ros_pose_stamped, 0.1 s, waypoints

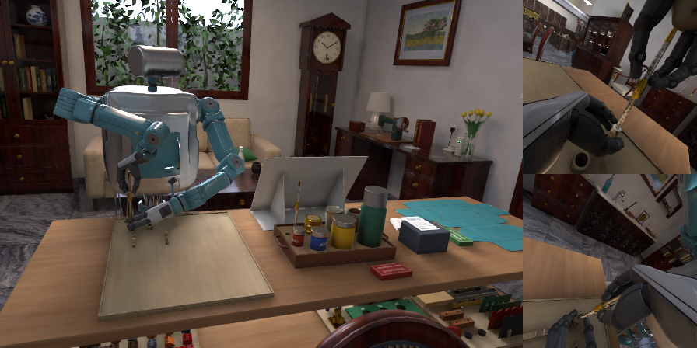R 441 -150 978, 0 0 -100, -78 -63 0, 16, tips 15 31 124, 23 62 125, 6 62 125. L 443 -148 865, -52 -74 -42, -82 57 0, 23, tips 15 -28 124, 24 -66 125, 7 -66 125. Base. Camera 1660 -302 1391, -85 45 -28, 45 89 6
right_pose: {position: {x: 0.4405, y: -0.1501, z: 0.9777}, orientation: {x: 0.902, y: -0.431, z: -0.002, w: 0.000}}
right_gripper: {position: 0.0160}
right_thumb: {thumb_x: 0.0154, thumb_y: 0.0312, thumb_z: 0.1236}
right_index: {index_x: 0.0232, index_y: 0.0624, index_z: 0.1251}
right_middle: {middle_x: 0.0061, middle_y: 0.0620, middle_z: 0.1249}
left_pose: {position: {x: 0.4430, y: -0.1477, z: 0.8647}, orientation: {x: 0.390, y: -0.746, z: 0.249, w: 0.479}}
left_gripper: {position: 0.0231}
left_thumb: {thumb_x: 0.0152, thumb_y: -0.0277, thumb_z: 0.1244}
left_index: {index_x: 0.0237, index_y: -0.0656, index_z: 0.1255}
left_middle: {middle_x: 0.0068, middle_y: -0.0660, middle_z: 0.1254}
base: {forward: 0.0000, left: 0.0000, turn_left: 0.000}

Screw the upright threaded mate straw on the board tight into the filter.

right_pose: {position: {x: 0.4405, y: -0.1501, z: 0.9687}, orientation: {x: 0.899, y: -0.439, z: -0.001, w: -0.001}}
right_gripper: {position: 0.0191}
right_thumb: {thumb_x: 0.0152, thumb_y: 0.0298, thumb_z: 0.1249}
right_index: {index_x: 0.0234, index_y: 0.0642, index_z: 0.1253}
right_middle: {middle_x: 0.0061, middle_y: 0.0640, middle_z: 0.1254}
left_pose: {position: {x: 0.4437, y: -0.1477, z: 0.8651}, orientation: {x: 0.390, y: -0.746, z: 0.249, w: 0.479}}
left_thumb: {thumb_x: 0.0152, thumb_y: -0.0275, thumb_z: 0.1244}
left_index: {index_x: 0.0238, index_y: -0.0664, index_z: 0.1255}
left_middle: {middle_x: 0.0068, middle_y: -0.0659, middle_z: 0.1254}
base: {forward: 0.0000, left: 0.0002, turn_left: 0.000}
